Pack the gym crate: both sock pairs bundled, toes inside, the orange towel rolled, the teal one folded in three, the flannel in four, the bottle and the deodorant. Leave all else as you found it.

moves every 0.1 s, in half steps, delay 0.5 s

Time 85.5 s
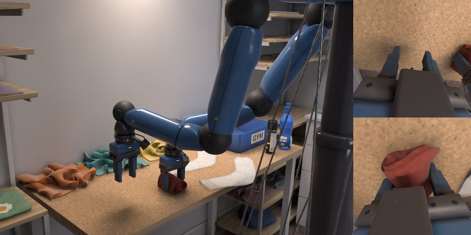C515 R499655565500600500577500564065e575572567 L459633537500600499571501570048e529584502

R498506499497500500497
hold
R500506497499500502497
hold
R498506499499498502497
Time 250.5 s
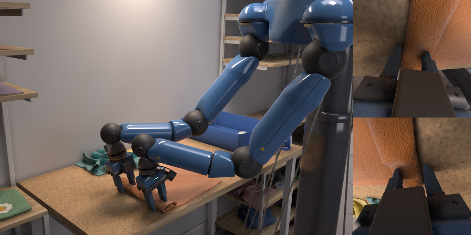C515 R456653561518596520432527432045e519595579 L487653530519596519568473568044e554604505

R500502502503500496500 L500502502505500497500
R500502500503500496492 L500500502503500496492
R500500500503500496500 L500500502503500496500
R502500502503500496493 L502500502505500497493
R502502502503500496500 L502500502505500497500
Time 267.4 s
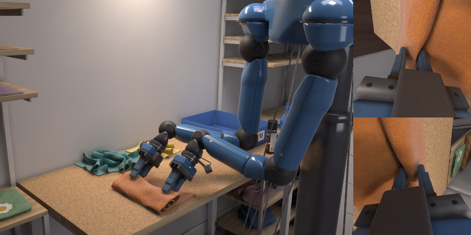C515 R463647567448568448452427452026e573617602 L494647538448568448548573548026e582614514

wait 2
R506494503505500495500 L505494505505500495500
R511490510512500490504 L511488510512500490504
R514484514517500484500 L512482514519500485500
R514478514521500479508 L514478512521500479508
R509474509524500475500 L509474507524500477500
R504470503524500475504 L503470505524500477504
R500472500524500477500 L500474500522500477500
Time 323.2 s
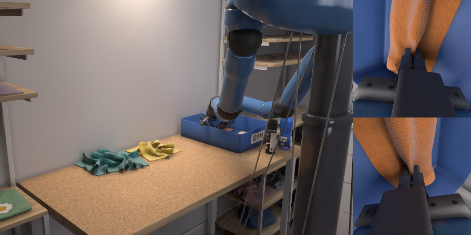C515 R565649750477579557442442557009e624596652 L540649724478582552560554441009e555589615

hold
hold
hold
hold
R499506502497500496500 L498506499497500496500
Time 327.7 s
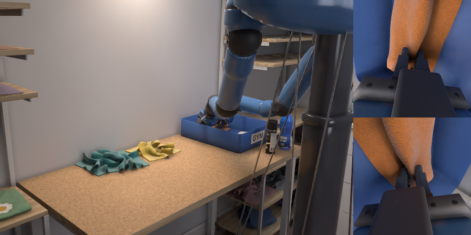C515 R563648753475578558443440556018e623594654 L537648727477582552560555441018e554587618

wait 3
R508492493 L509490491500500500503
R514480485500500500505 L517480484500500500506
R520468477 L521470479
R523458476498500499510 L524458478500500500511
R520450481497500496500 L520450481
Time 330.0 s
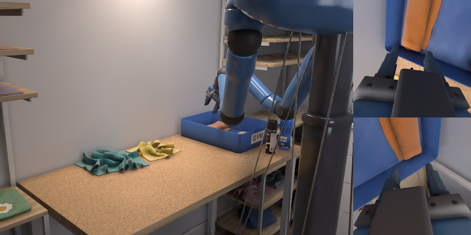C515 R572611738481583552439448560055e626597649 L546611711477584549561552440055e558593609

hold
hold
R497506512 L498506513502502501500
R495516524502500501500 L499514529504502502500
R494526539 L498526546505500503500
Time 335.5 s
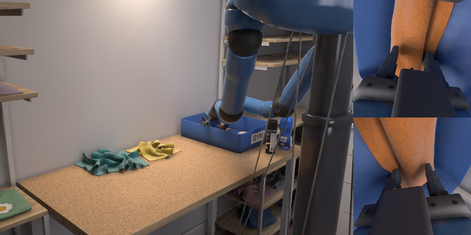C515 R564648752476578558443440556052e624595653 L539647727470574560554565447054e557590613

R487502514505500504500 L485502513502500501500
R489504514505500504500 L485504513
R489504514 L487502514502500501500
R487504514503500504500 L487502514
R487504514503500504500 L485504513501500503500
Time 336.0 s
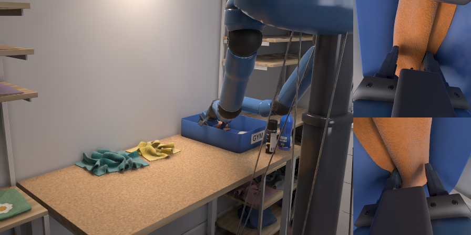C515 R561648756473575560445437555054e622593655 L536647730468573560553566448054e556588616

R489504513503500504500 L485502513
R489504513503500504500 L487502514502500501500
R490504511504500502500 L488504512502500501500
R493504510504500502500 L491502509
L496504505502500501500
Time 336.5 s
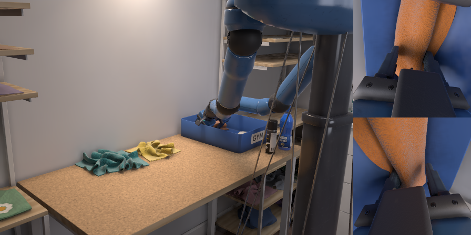C515 R557647759471572563447433552054e620591658 L532647733468572561553567448054e555585620

hold
hold
R501502498 L501500498
R504498497 L502496496499500502500
R504496497 L502494496
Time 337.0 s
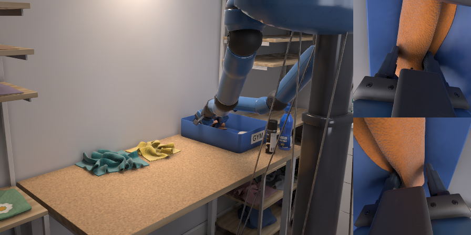C515 R555647762469570565449431551055e618589660 L530647736467571562552569449054e553581624

R503494499 L501492498
L501492498
R500496500
L500500500
hold
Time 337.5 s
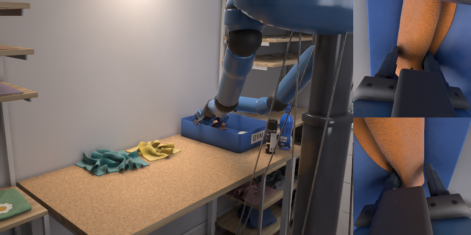C515 R555647761469570565449431551055e618590660 L530647736466571562551569449055e554582623

hold
hold
R509490491496500498500 L509490491
R517480484495500496500 L517480484498500499500
R524468478492500494500 L524468478495500496500
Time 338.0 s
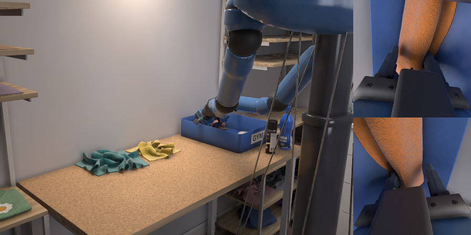C515 R555646761469570565449431551055e619590659 L530646735466571562551569449055e554583622

R525456476491500491500 L525456476495500493500
R521446479493500492500 L521448479495500493500
R517442484493500492500 L517442484494500495500
R513438486493500492500 L513436486492500494500
R513438486492500494500 L513438486493500492500
R514442485492500494500 L513442486493500492500
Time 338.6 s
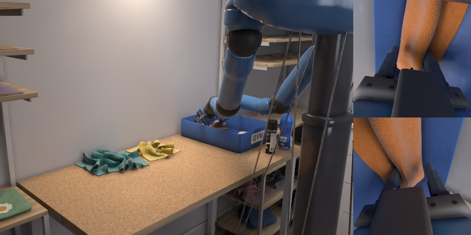C515 R558642758471573562447434553055e621592657 L533642733467572561552568448055e555587618

R517448484495500493500 L515450483494500495500
R517454479495500496500 L516454477495500496500
R516460472497500496500 L515460469495500497500
R516462463 L514464462495498497500
R514464458499500497500 L511466454495498497500
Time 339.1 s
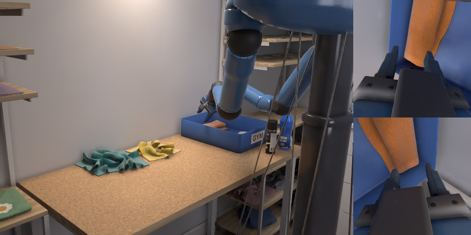C515 R563626753477579556442442558055e622593656 L538626728473578557557561444055e556589615

R515468452496500498500 L507466445495498497500
R513470446496500498500 L505470440495498497500
R511474441497500496500 L505474436495500497500
R511476441 L504478433
R509484449 L501484443496498498500
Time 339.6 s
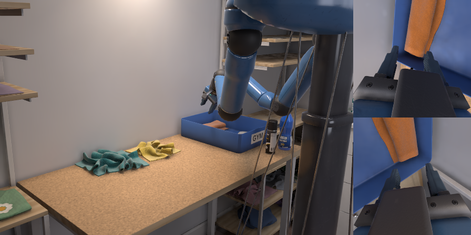C515 R567614746480582554440446559055e622594654 L542614720476582552559555441055e557590613

R506490461498500499500 L500490458
R503496479 L500496478
L499500493497500501500
hold
hold
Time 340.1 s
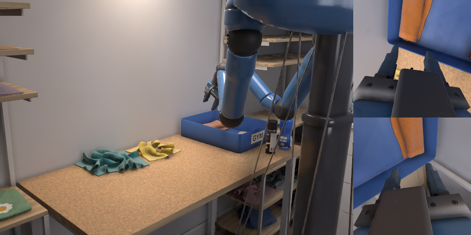C515 R571606732482583552439449560055e625598647 L544606704477584549561551439055e557595605

R503502495495506502503 L497502496499502502500
R503506488491512505504 L493502492496506503500
R503508484487516509500 L488504488496510503500
R505512480483520512506 L486506487496512505500
R506514478482524514500 L487506485493514505500
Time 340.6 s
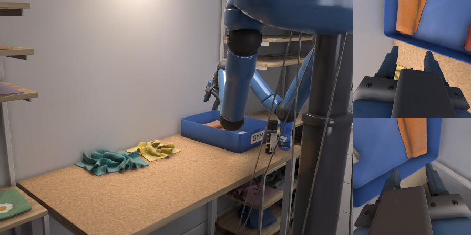C515 R572604726482584551439449561055e625599645 L544604698477585547561550439055e557597602

R507516477480524513500 L486504484493514505500
R507516477480524513500 L486506484493514505500
R507516477480524513504 L486506484493514505500
R505516476482524514500 L486506484495514506500
R505516476483524512500 L486506484495512506500
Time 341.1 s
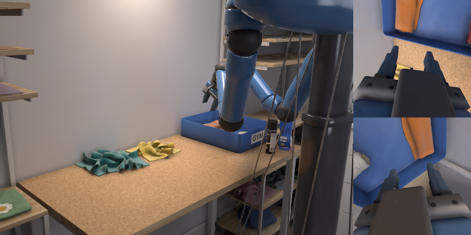C515 R573606723482587545450453572061e626599645 L542605696478586546556550434055e556597601

R505516476481522511500 L486506484493512505500
R505516476480522513504 L486504484493514505500
R507518477480524513500 L485506486493514505500
R507518477480524513500 L485506486493514505500
R505518476480524513500 L487506485493514505500
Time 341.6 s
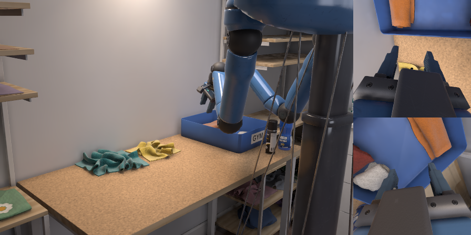C515 R574611717480592533474462589065e628600644 L538607691479588543543548424055e554598599

R505518476482524514504 L487506485495514506497
R505518476482522514500 L486504484495514506500
R505518476480522513500 L486504484493514505500
R505520476481524511500 L486506484493512505500
R507520477485526508503 L485506486493512505500
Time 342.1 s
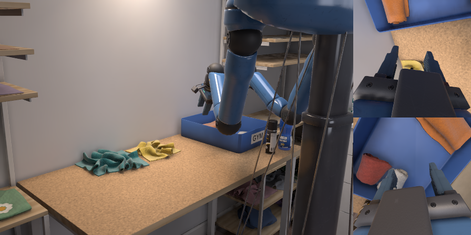C515 R576616710475594522499478597069e631601642 L533609687480589540530545416055e553599597

R510518476490528502500 L484506483494514504500
R512518475494530495500 L484506483496514505500
R513520473495530493500 L483506480495512506500
R513520473495530491504 L483506480493512505500
R513524473495530491500 L484506483493512505500
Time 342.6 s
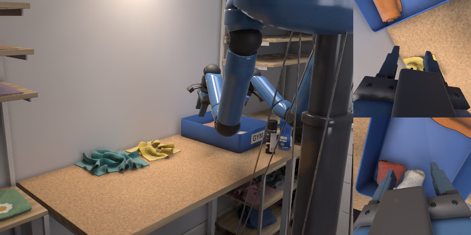C515 R577621704468594511523496597073e635603638 L530610683481591537517541410052e552600595

R511526477495530491500 L485506486495514506500
R511528483495532491500 L488504488495514506500
R508532488494530490500 L493502492494512504500
R506544492491518491500
R502552496491506491500 L498500499499502502500
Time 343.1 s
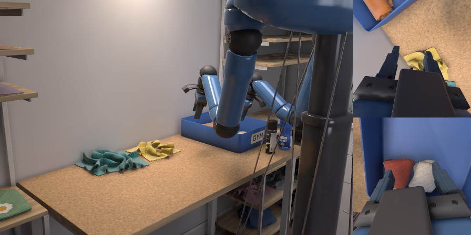C515 R581627697474596513549501587080e638605631 L525612678481592535503536407052e550601592

R501550498491500491500
R501538498495500493500
R503520499497500496500
hold
R500500500
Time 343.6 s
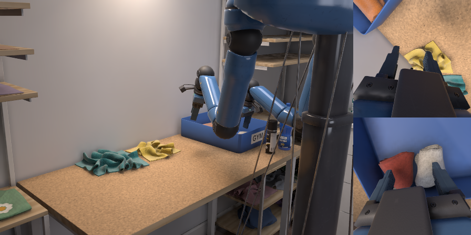C515 R583636692486598513570501571080e640606627 L522613676481593532492531405052e550601591

hold
hold
hold
L500500500
hold
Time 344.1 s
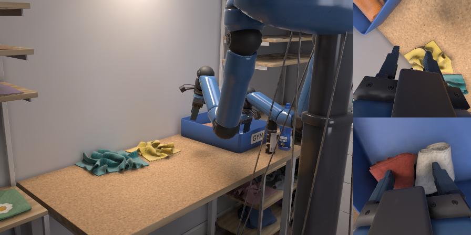C515 R583644692491599508570500571080e639605628 L522613675480593532491531405052e550601591

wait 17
R500506500
R497512501
R492510507502500501500
R486504515
R479502521
R475502524501500503500
R475500524
R478500523502500501500
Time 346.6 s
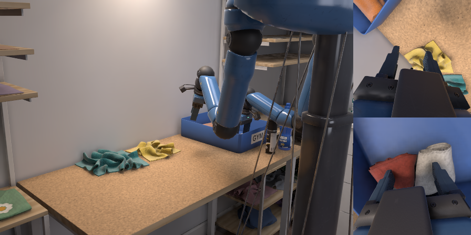C515 R583646692491599508570500571080e639605628 L522613676480593532491531405052e550601591

R479500521502500501500
R479500521
R478500523
R479500521502500501500
R479500521
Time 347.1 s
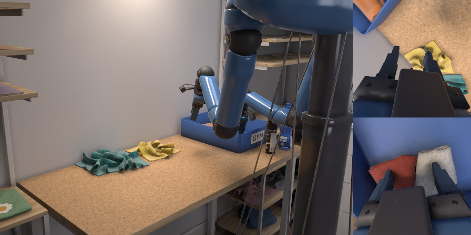C515 R578646697490599509570500571080e635604633 L522613676480593532491531405052e550601591

R479500521501500503500
R479500521
R479500521
R479500521502500501500
R479500521
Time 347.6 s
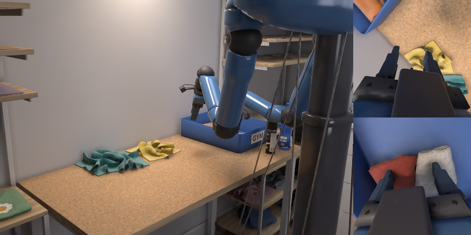C515 R572646703490599511570500571080e630602638 L522613676480593532491531405052e550601591

R478500523
R479500521
R479500521501500503500
R479500521
R483500516
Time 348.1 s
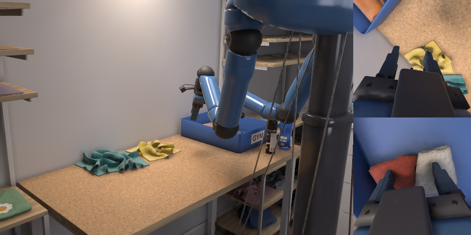C515 R566646709489599511571500571080e625599643 L522613676480593532491531405052e550601591

R488498512502500501500
R493500505
hold
hold
hold
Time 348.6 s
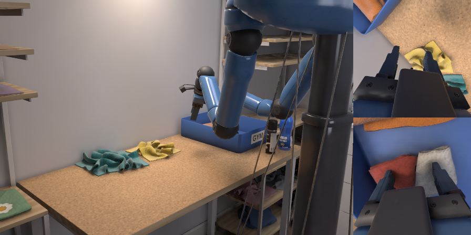C515 R560646715488599512571501571080e620596649 L522613676480593532491531405052e550601591

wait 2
R498500504
R494500508
R488500512
R484502514502500501500
R483502516
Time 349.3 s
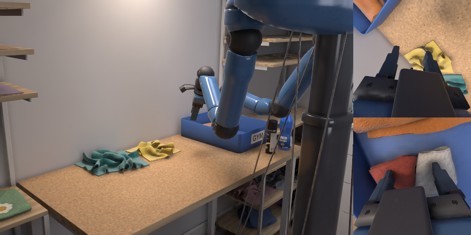C515 R558646717487598512571500571080e619595650 L522613676480593532491531405052e550601591

R482500518501500503500
R483500516501500503500
R483500516
R483500516502500501500
R482500518
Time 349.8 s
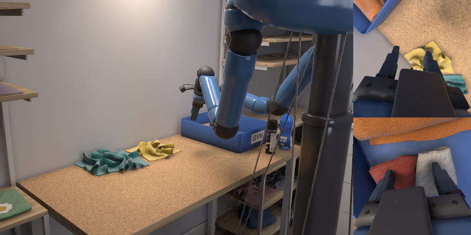C515 R556646719487598513571500571080e617593652 L522613676480593532491531405052e550601591

R483500516502500501500
R483500516
R485500517501500503500
R485500517
R483500516502500501500
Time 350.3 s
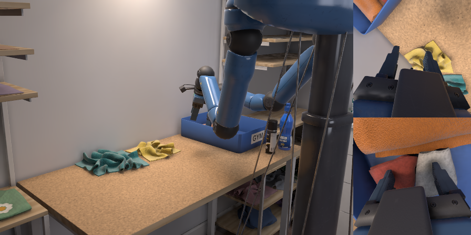C515 R551646724486598514571500571080e613589656 L522613676480593532491531405052e550601591

R483500516504500502500
R487500514
R491500509
R496500505
hold
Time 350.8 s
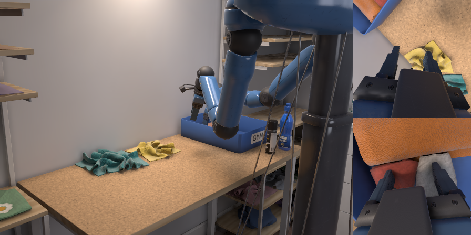C515 R547646728485598515571500571080e609585660 L522613676480593532491531405052e550601591

hold
hold
hold
hold
hold
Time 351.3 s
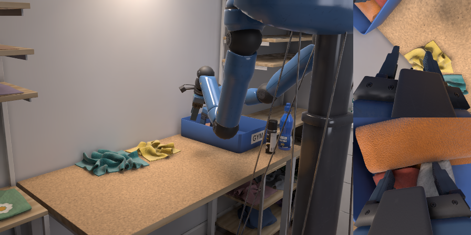C515 R544646731484597516571500571080e607581663 L522613676480593532491531405052e550601591

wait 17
R500486500
R500470500501500503500
R502454496
R506446492502502501496
R511442486504506502500
R519444476505508504492
R524450465505508504500
R526456459503510504495
R526468457503510504500
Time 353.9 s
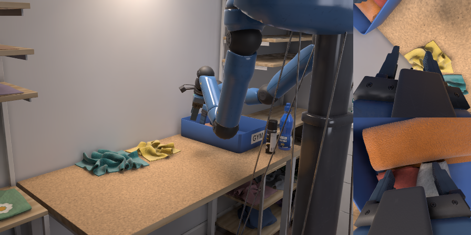C515 R544641731483597516571500571080e608583662 L522613676480593532491531405052e550601591

R526478455504508502494
R525482452502508501500
R525484452502510501494
R526488451502510501500
R527490444502510501494
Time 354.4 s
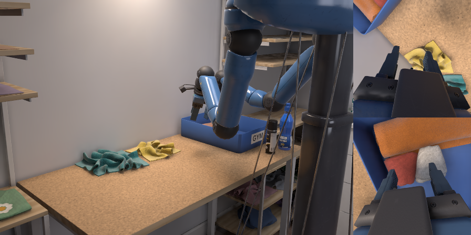C515 R549626724481596521576500565067e613590655 L522613676480593532491531405052e550601591

R526492442503510504500
R526494442503508504500
R524496451502506501500
R516498463500506500500
R507500481
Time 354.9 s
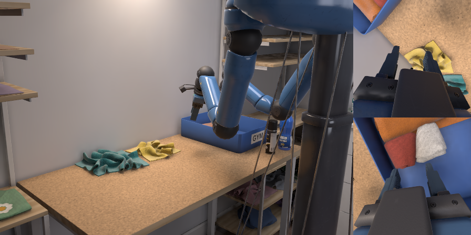C515 R556621711481595526581500559055e620597644 L522613676480593532491531405052e550601591

R503500495500500500497
hold
hold
hold
hold
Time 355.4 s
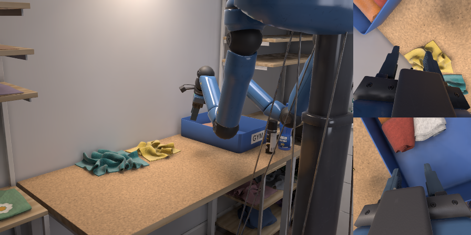C515 R563619697481594529585500552049e627602634 L522613675480593532491531405052e550601591

B500502501
B499507502
B498515505
B497524508
B497532510
B496539512
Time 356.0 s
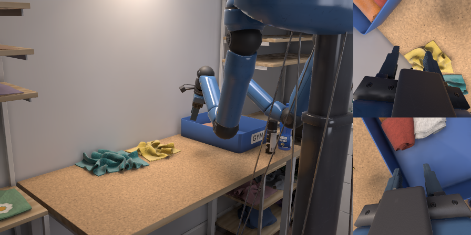C515 R563619696481594529585500552046e628602634 L522613676480593532491531405052e550601591

B495544514
B495548516
B494552518
B493556519
B493558519
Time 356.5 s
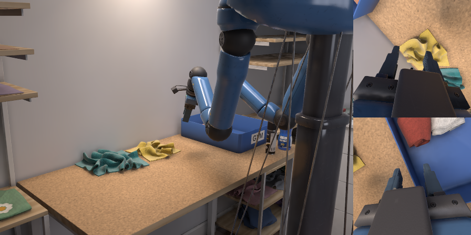C515 R550619688480594529584501555046e619602628 L510613666479593532494531405052e541601583

B494558519
B494557519
B493556518
B493553517
B494549517
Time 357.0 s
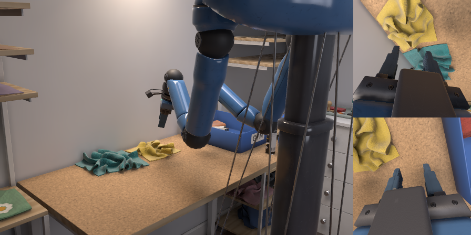C515 R520619665479594527580501560046e593602611 L482613641477593530500531405052e519601562

B495545515
B496539513
B497532511
B498525509
B498518506
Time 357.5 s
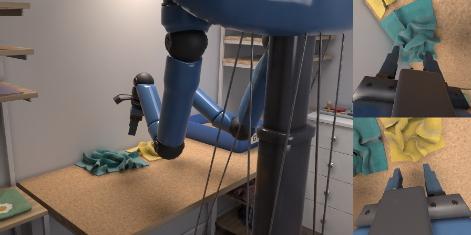C515 R490619639477594526576500565046e566602590 L453613612475593529507531405052e496601535

B499510503
hold
hold
hold
hold
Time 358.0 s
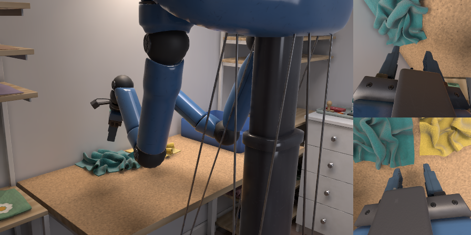C515 R472619622476594525573500569046e549602576 L436613594474593528511531406052e481601517

hold
hold
R500502500 L500502500
R502516501e500516500 L502516501e500516500
R502534501e500534500 L502532501e500534500
